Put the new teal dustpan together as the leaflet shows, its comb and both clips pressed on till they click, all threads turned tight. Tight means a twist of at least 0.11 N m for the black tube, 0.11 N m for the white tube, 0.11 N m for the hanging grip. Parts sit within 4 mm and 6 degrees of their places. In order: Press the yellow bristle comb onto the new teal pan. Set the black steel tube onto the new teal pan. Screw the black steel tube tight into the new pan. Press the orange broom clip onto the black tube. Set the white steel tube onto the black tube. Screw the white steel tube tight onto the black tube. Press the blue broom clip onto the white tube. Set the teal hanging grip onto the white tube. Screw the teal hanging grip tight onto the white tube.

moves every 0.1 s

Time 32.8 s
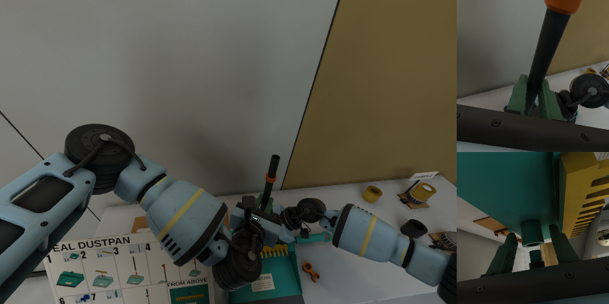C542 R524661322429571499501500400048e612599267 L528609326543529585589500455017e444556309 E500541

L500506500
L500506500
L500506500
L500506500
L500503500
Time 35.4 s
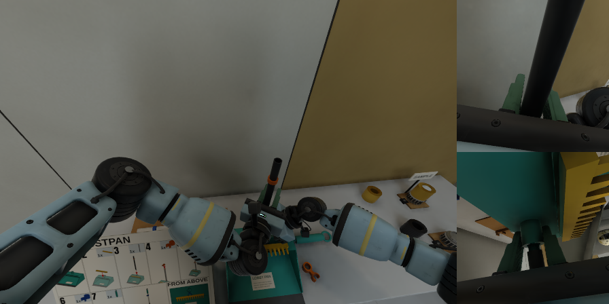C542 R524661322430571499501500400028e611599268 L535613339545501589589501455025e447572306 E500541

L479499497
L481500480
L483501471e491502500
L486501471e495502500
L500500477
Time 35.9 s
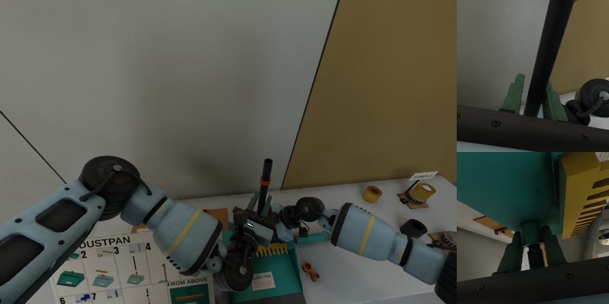C542 R523660323429571499501500400028e611599268 L527613331545501589589500455026e441572306 E500541

L514500486
R502501499500499499500 L520499504
L519500521
L518501529
L515501529
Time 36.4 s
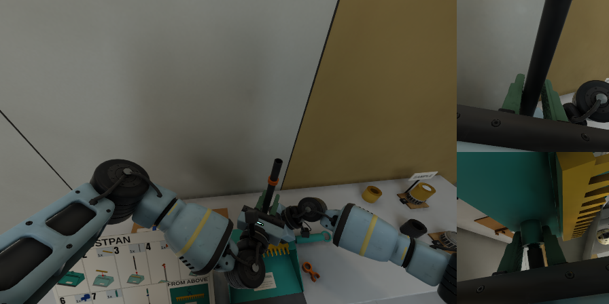C541 R524660323429570499501500400028e612599268 L533613333544501590590501456026e447573306 E500541

L501500523e498492503
L486500514
L479500496
L480500480
L482501472
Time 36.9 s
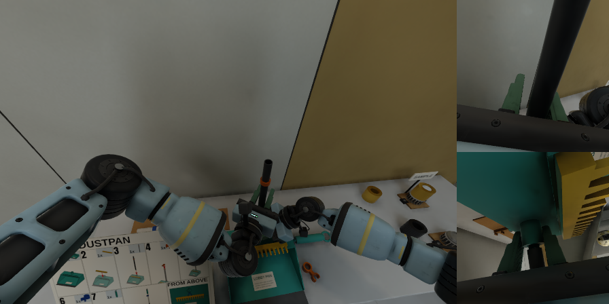C542 R523660322430571499502500400028e611599268 L530613337545501589589500455026e442571306 E500541

L486501471
L500501477
L515500486e517504497
L521500504e517499498
L519500520e511496500
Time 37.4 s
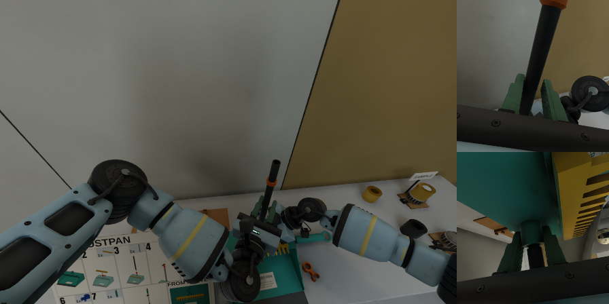C542 R524660323429570499501500400028e612599268 L531613328544501590590501456026e445574306 E500541

L517502529
L515501530
L501499523
L485499514
L479500496
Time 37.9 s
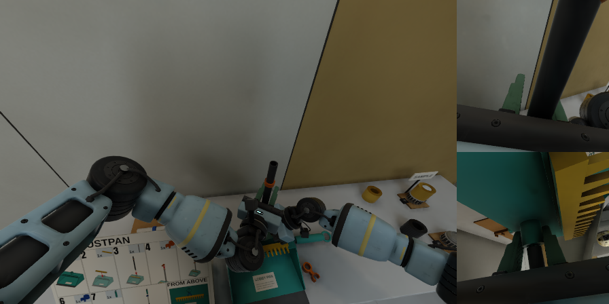C542 R524661322430571499502500400028e611599268 L533612340545501589589500455026e444572306 E500541

L480501480
L482502471e491502500
R503503499500499500500 L485501471e495502500
L500500478
L515501487
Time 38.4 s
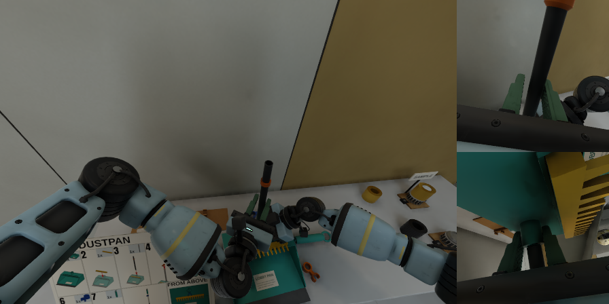C542 R524660322429570499502500400028e611599268 L527613328545501589589500455025e442573306 E500541

L521500504
L519500520
L517502528
L515501529
L501500523e498493502
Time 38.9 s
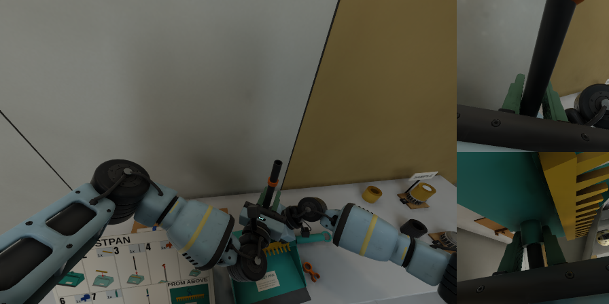C542 R525660322429571499501500400028e612599268 L535613337545501590590501455026e447573305 E500541

L486500514e487491504
L479500496
L480501480
L482501471
L485501471
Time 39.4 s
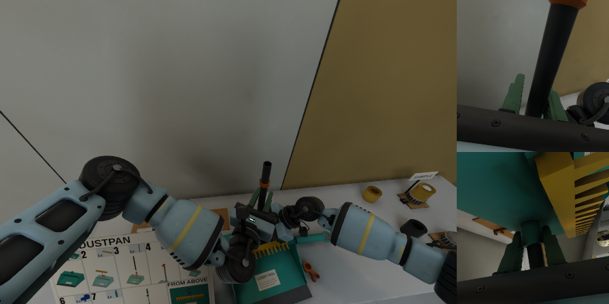C542 R523660322430571499502500400028e611599268 L527612333545501589589500455026e441572306 E500541

L500501476
L515501486
L521500504e517500498
L519500520e512495500
L518500528e510494501
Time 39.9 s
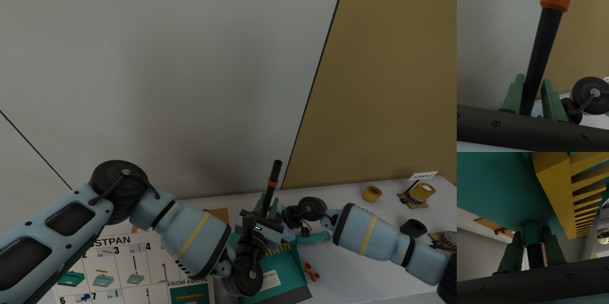C542 R525660323428570498502500400028e612599268 L531613329544501590590501456026e446574305 E500541

L515501530
L501500525
L486500515
L479500497
L480500480
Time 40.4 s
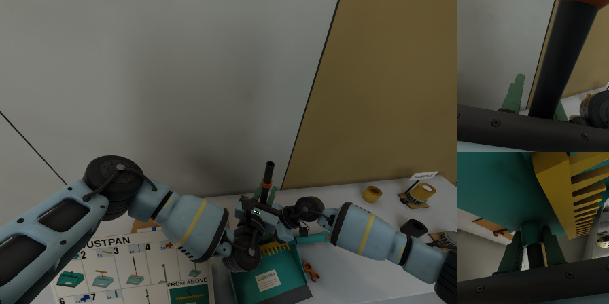C542 R523660322430572498503500400028e611599269 L531612339545501589589500455026e443572306 E500541

L482502471
L485502472500498500500e495505499
L495500482500489500500e513517493
L504500492501480501500e525532486
L506500497500485501500e520527487
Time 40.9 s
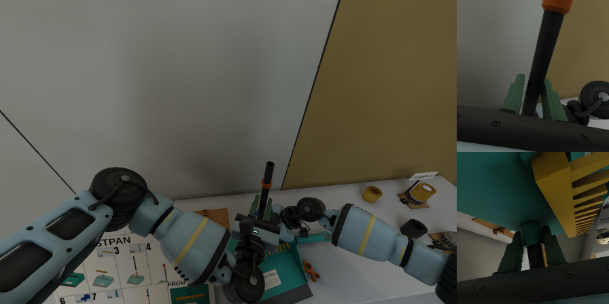C542 R524660322428570498502500400028e611600268 L526613328535501594594500465025e446580303 E500541

L503501499500494500500
hold
hold
hold
hold
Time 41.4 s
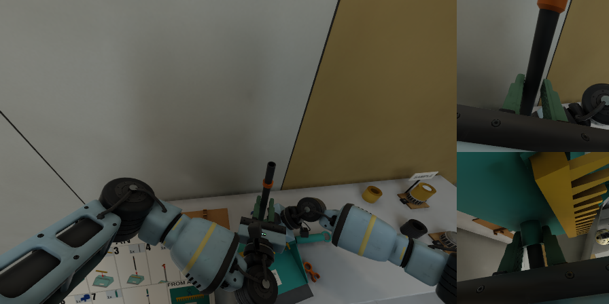C542 R524660322429570498502500400028e611599268 L527613328525501597597500475025e448583301 E500541

L500500500500500500494
hold
L501500499500501500494
hold
L501500499500502500500
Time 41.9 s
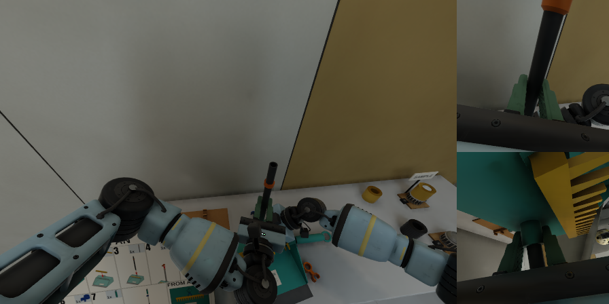C542 R524661322429570498502500400028e611600267 L527613328525501597597500475018e448583301 E500541

L501500499500503500500
L501500499500508500494
L501500499499513500500
L501500499500516500500
L502500499500517501500
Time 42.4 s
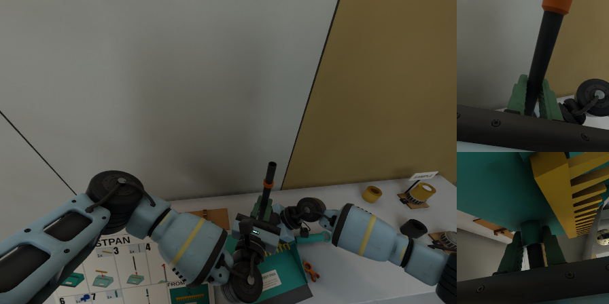C542 R524661322429570499502500400028e611599268 L528613328541500591591500459018e441579304 E500541

L502500499500517501500
L502500499500516501500
L501501499500514501500
L501501499500512501500
hold
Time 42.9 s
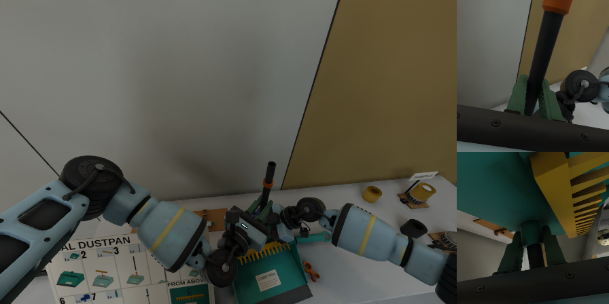C542 R524661322429571499502500400028e611599268 L529613327564501577577500436018e432571307 E500541

L500501499500503501500
hold
L499500500
R501500500500499499520
hold
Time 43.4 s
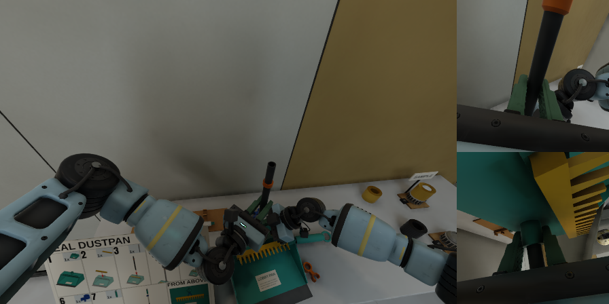C542 R524661322429571499502500400033e611599268 L529613327565501576576500435018e432571307 E500541

hold
hold
hold
hold
R501498500
R509490500
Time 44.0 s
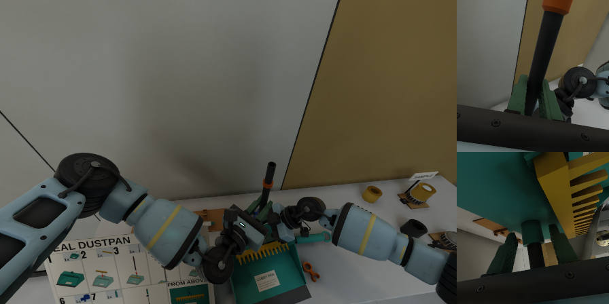C542 R524660322430571498503500400048e611599268 L528613327566502575575501434018e431570307 E500541

R519482501500501501500
R526478501499508507500
R529478499497517513500
R528484497495522515500
R526489496493523515500
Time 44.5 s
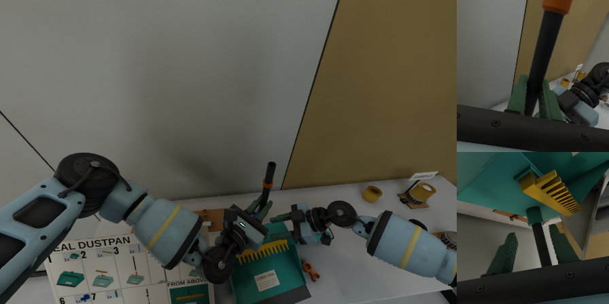C542 R537650322421560512482495402048e624594256 L528613327566501575575501434018e431570307 E500541

R524494496491524514500 L500500500
R523496496490525513500
R522497496489525511500
R521498495488525510500
R521499495487524508500
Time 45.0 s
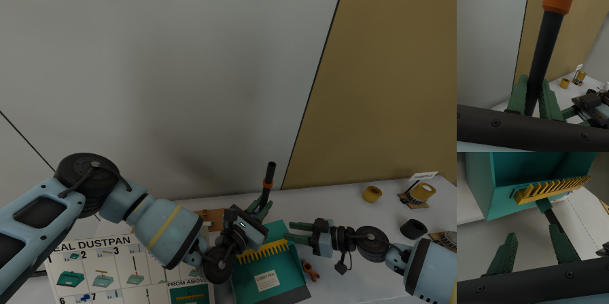C542 R550648319422546542441467426048e632590240 L528613327566501575575501434018e431570307 E500541

R520501495487524507500
R517501496489521505500
R514501496490517504500
R512500498491514503500
R511501497491513502500
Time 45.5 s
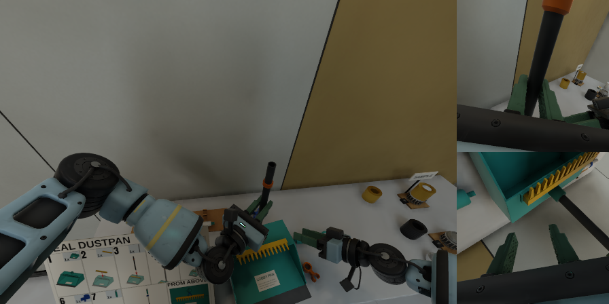C542 R558648317435550557424450459048e638580238 L528613327566502575575501434018e431570307 E500541

R512502497491512501500
R512502496491512501500
R512503495491512501500
R516504494488515500500
R520504492484518499500
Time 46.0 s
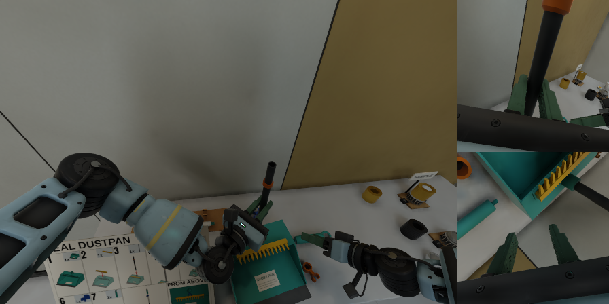C542 R566649314450561562418443491048e640569244 L528613327566502575575501434018e431570307 E500541

R523505490481520498500
R524506488479519497500
R523506487479518497500
R523506486478517497500
R523508484476515497500
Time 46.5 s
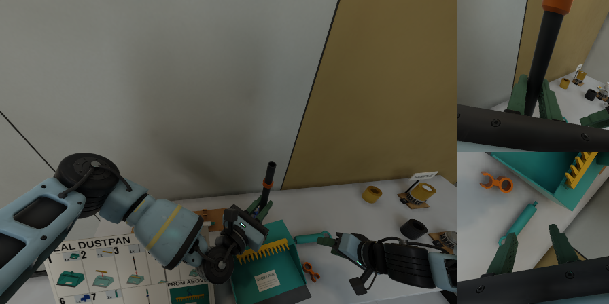C542 R579652307473584546421453539048e642560245 L528613327566502575575501434018e431570307 E500541

R521508482474514498500
R509508483473513500500
R491509487473512502500
R480511491473512503500
R477513494473511505500
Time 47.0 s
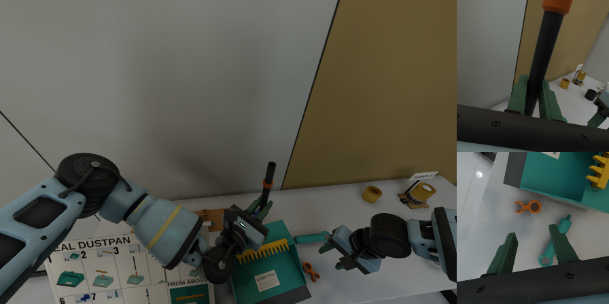C542 R578657300476597506435479573048e639558256 L528613327566502575575500434018e431570307 E500541

R480515495474510507500
R486517494477509508500
R491516495482508508500
R494512497487506507500
R497507498493504504500
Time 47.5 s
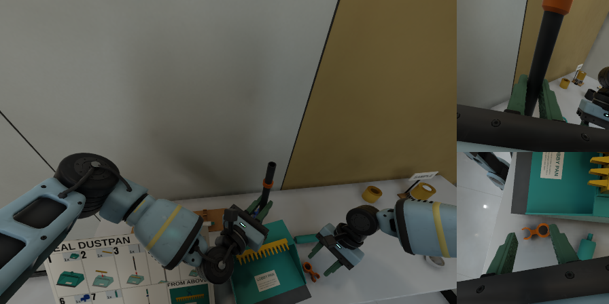C542 R572665299462590478447498585048e631564268 L528613327566502575575501434018e431570307 E500541

R499502499
hold
R500500500500500500500
hold
R500500500500500500527
R500504500
R499511500
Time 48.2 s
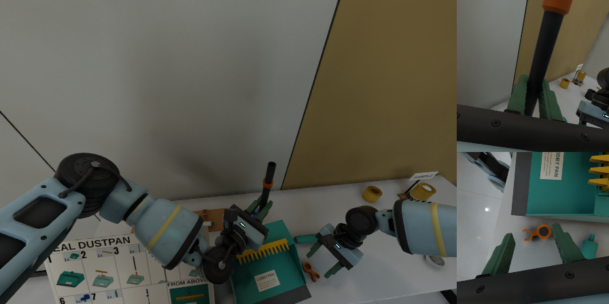C542 R572665298462590478448499585056e631565268 L528613327566502575575500434018e431570307 E500541

R498520500499500500500e491509509
R498527501
R498529501
R499526500500501499500
R500520500
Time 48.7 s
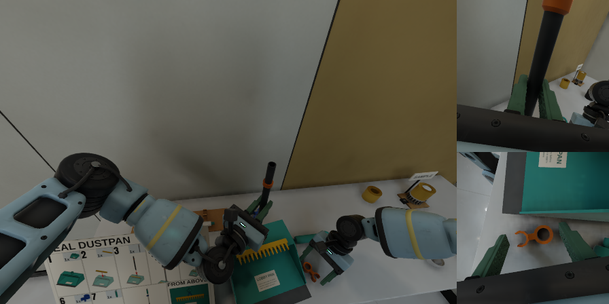C542 R571679299462590477448500586075e625573273 L528613327566502575575501434018e431570307 E500541

R500514500
R500509500
hold
hold
R500499500500500500460
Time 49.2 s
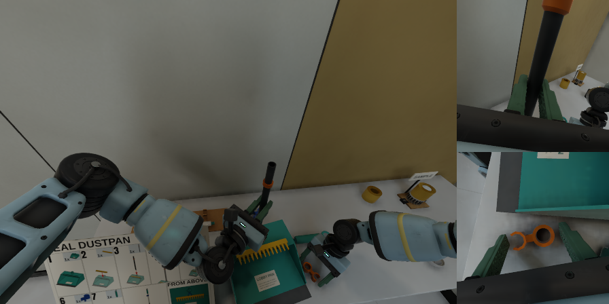C542 R571683299463590477449500586075e624576273 L528613327566501575575501434018e431570307 E500541

R500500500500500500460
R500500500500500500460
R500500500500500500490
R500500500500500500490
R500500500500500500490
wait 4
R500487500
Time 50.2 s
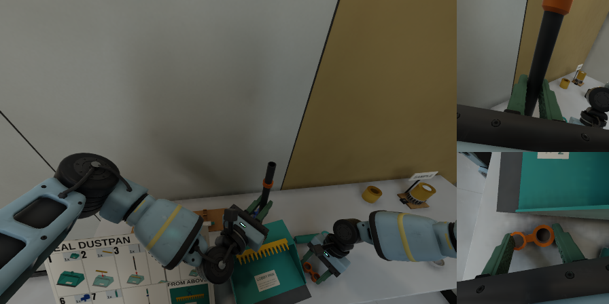C542 R571683299463590477448500586057e624576273 L528613327566501575575500434018e431570307 E500541

R500471501501500501500
R499454502503502504500e521471486
R498443501504503507500e525468478
R497437502505504508500e526470470
R495436504506505509500e524474466
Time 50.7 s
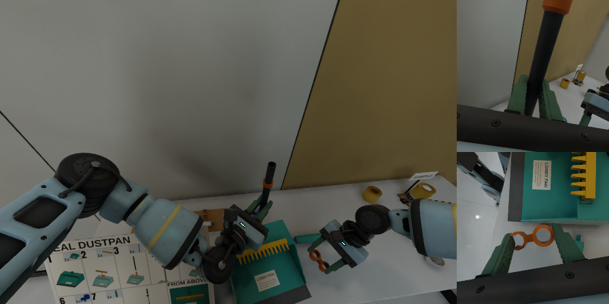C542 R570655300453587487454489588057e634562263 L528613327566501575575501434018e431570307 E500541

R494436504506505510500e520477466
R493436505507505510500
R492435506508505509500
R492436506507505507500
R491436507507504506500
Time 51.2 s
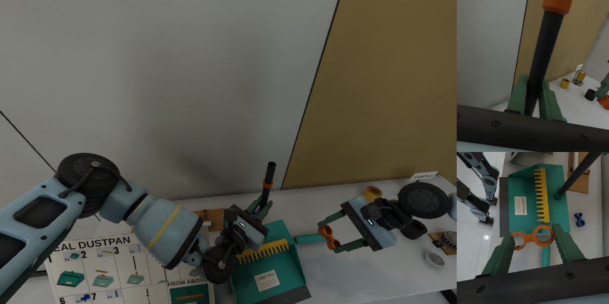C542 R566620303440580503465470589057e643552245 L528613327566501575575500434018e431570307 E500541

R490437508507504505500
R489438509507503503500
R488438509507503502500
R488438509507502500500
R487439510507502499500
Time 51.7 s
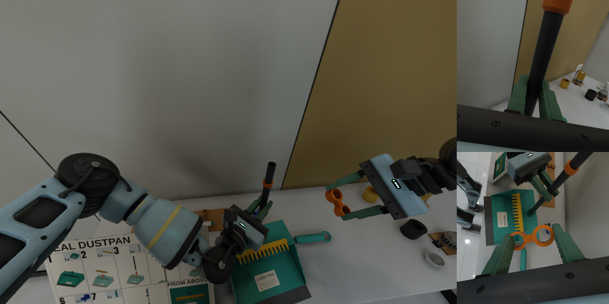C542 R560587308438577517471457586057e644547240 L528613327566501575575500434018e431570307 E500541

R485440511506502499500e496483515
R483440511504502498500e493478522
R481441512503502498500e489474528 Le498504499
R476444512500502498500
R468452514497502498500
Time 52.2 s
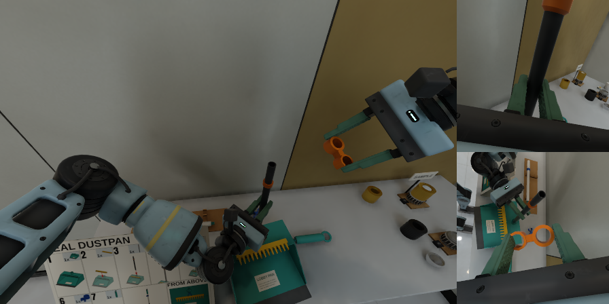C542 R549555314442578523472455585057e639535252 L528613327566501575575500434018e431571306 E500541

R460464514493503497500
R456496512487503495500
R457525509482503493500e462483546
R467541504480503492500e465493540
R477540500481503492500e470500532
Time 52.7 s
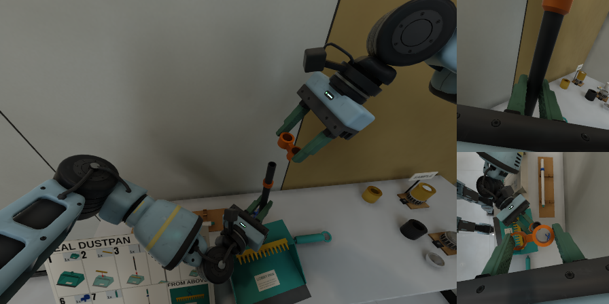C542 R529561319453588501474485595057e622523277 L529613327566501575575500434018e431571306 E500541

R487532498484502493500e477504524
R492519498489501495500e484502515
R497511499
R499503500
R500499500500500500500
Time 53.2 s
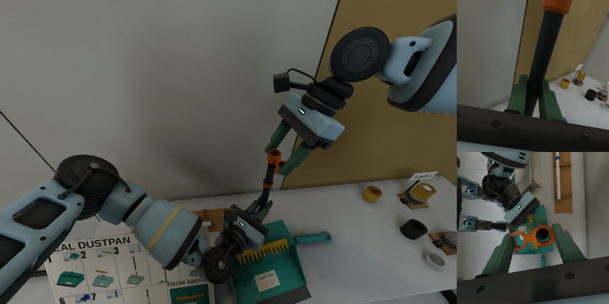C542 R526569319458590489475500597057e614524285 L528613327566501575575500434018e431571306 E500541

hold
R500500500
R500502500
R500503499
R499504499
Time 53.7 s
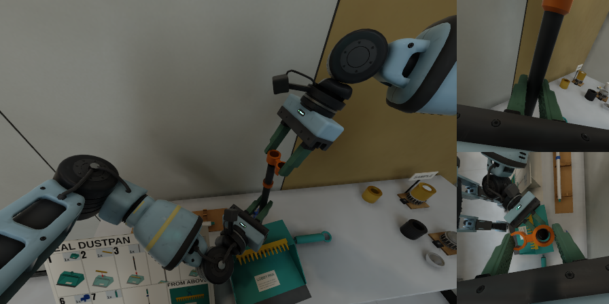C542 R526570319458590489475500597057e614525285 L528613327566501575575500434018e431571306 E500541

R499504499
R500505499
R501507500
R501507500
R500506500
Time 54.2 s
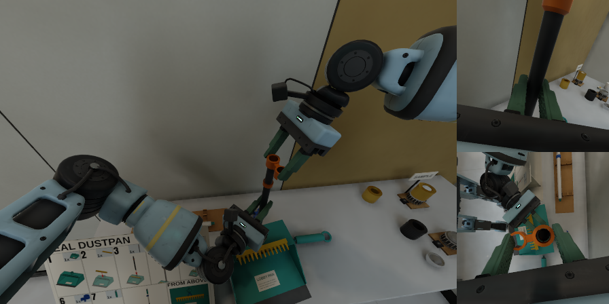C542 R526573319458590489475500597057e615526285 L528613327566501575575500434018e431571306 E500541

R500503500
hold
hold
R500508500
R500517500
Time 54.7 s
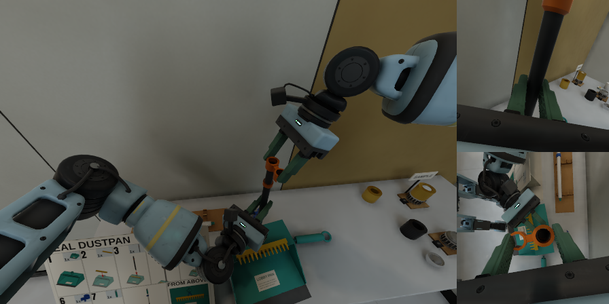C542 R526576319458590489475500597057e615527285 L528613327566501575575501434018e431571307 E500541

R500523500
R500524500
R500521500500501500500
R500517500
R500513500e500502500
